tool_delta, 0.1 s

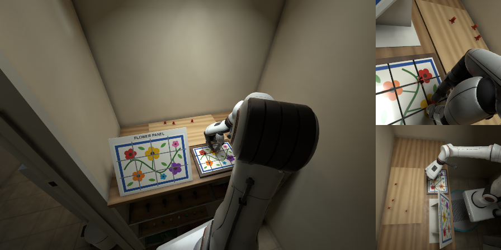R 152 610 553, 11 99 -7, -82 13 56, 0, tips 23 52 176, 24 78 179, 9 64 89, -14 61 79, -31 60 72. Base. Camera 1517, 0 62 79, 100 0 0

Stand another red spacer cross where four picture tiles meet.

R500500500498500500500t502512497i502488496m500500500r500500500l501500500
